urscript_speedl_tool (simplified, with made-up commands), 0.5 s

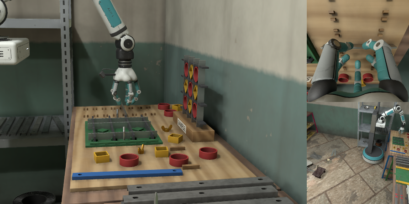R -119 350 1630, 0 100 0, 70 0 72, 48, tips 0 -32 147, 30 -10 147, 19 26 147, -19 26 147, -31 -10 147. Base. Camera 414, 0 21 98, 100 -1 0

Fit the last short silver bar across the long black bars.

speedl(in_tool([0.002, 0.002, 0.008, 0.00, -0.01, 0.01]), a=5)
rq_move(178)
set_thumb([0.000, 0.000, 0.000])
set_index([0.000, 0.000, 0.000])
set_middle([0.000, 0.000, 0.000])
set_ring([0.000, 0.000, 0.000])
set_little([0.000, 0.000, 0.000])
set_base([0.000, 0.000, 0.000])
